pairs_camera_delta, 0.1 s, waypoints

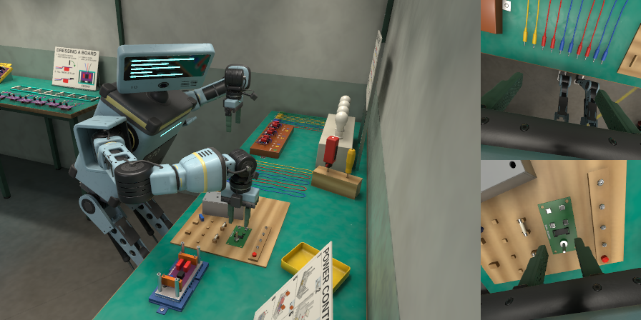R -5 197 1126, -4 90 42, 95 17 -27, 41. L -30 -155 1528, -3 90 44, -31 40 -86, 110. Base. Camera 732, 4 -90 -43

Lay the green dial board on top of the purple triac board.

R: position x=+2 y=+7 z=+6 rotation rx=+0.3 ry=-0.2 rz=-0.3 | L: position x=-1 y=+0 z=-2 rotation rx=-0.2 ry=-0.3 rz=+0.5 | base forward=+0 left=-1 turn_left=+0.0
